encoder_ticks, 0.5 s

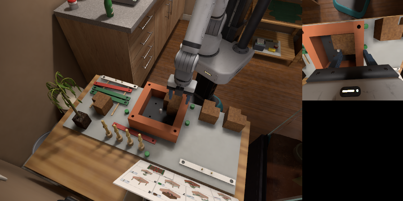R joints -19 20 125 0 35 -5, 456 140 156, 1 1 -100, -41 91 0, 66. Torso joints 489. Camera 857 387 797, -39 -42 -82, -72 70 -1
1828,2280,3465,2051,2443,1989,66,489

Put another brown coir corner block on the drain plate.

1646,2197,3569,2051,2423,2171,66,489
